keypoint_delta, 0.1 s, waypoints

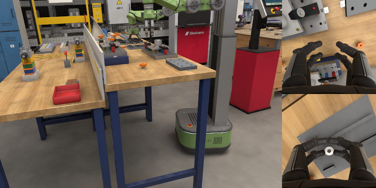R -65 307 2075, 6 96 29, 98 0 -22, 0, tips 19 -9 130, 18 4 130, -18 19 131, -18 -18 131. L 48 166 1495, 0 100 0, 1 0 -100, 36, tips 18 26 147, 18 -26 147, -18 -26 147, -18 26 147. Base. Camera 1225, -1 37 93, 100 4 0

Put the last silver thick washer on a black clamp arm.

R500489499t500502500i500498499m500497499r500503499 L500500500502500496500500504t500501499i500499500m500500499r500500499 B500500500
